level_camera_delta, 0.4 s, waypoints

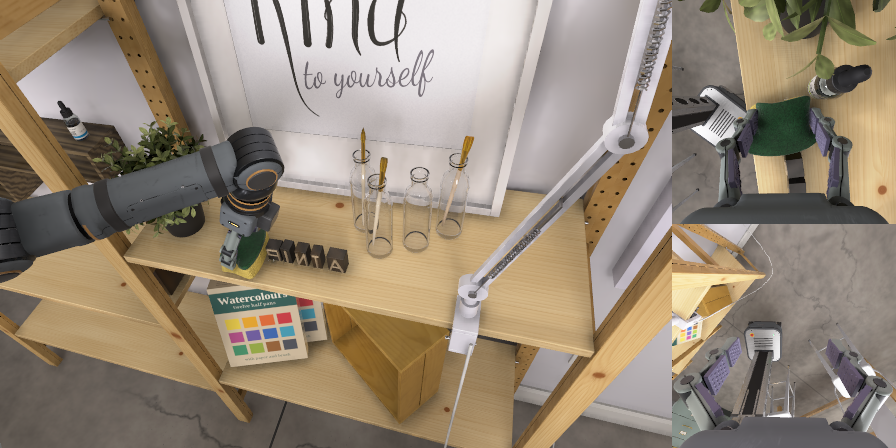R 361 373 53, 0 100 0, 48 0 -88, 106. L -223 585 478, -35 93 14, 37 -1 93, 67. Camera 612, -7 75 65, 100 10 0

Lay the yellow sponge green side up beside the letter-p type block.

R500500500500500500500 L502502498501500499499
